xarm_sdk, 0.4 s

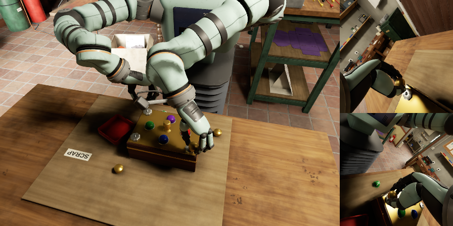R 497 -87 131, 0 0 -100, -45 89 0, 17, tips 13 22 104, 20 51 106, 5 53 105. L 624 84 130, 1 0 -100, -42 -91 0, 17, tips 12 -22 104, 20 -52 106, 6 -53 105. Base. Camera 947 119 558, -68 -20 -70, -26 97 -2
right.set_servo_cartesian([497.5, -86.9, 130.5, 179.8, 0.1, -153.0])
right.set_gripper_position(181)
right.move_thumb(12.9, 22.3, 104.5)
right.move_index(20.2, 51.1, 105.7)
right.move_middle(5.3, 53.1, 104.9)
left.set_servo_cartesian([623.7, 84.4, 130.1, -179.8, -0.7, -25.1])
left.set_gripper_position(182)
left.move_thumb(12.4, -22.3, 104.0)
left.move_index(20.0, -51.6, 105.5)
left.move_middle(5.6, -52.8, 104.5)
base.move(0.0, 0.0, 0.0)

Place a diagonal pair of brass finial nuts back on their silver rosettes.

right.set_servo_cartesian([505.5, -76.6, 126.6, 180.3, 0.3, -148.9])
right.set_gripper_position(26)
right.move_thumb(14.8, 38.8, 99.9)
right.move_index(18.4, 41.8, 102.7)
right.move_middle(5.0, 47.2, 102.9)
left.set_servo_cartesian([607.2, 72.7, 126.3, -179.9, 0.1, -14.3])
left.set_gripper_position(29)
left.move_thumb(14.5, -38.2, 99.5)
left.move_index(19.2, -42.9, 102.4)
left.move_middle(5.3, -47.3, 102.2)
base.move(0.2, 0.0, 0.0)
